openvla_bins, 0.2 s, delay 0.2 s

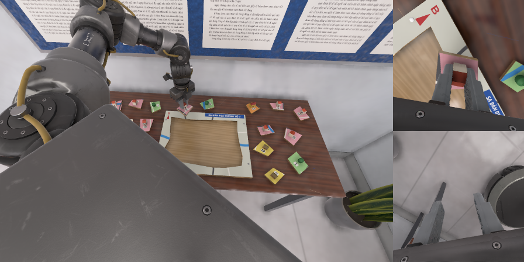R 606 423 432, 0 54 84, -69 61 -39, 44. L -63 -130 815, 0 54 84, 73 -58 37, 18. Base. Head 40 57. Camera 1475, 0 -54 -84

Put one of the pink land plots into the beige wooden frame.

128 128 128 128 128 128 101 139 145 128 128 159 177 28 128 128 128 128 128
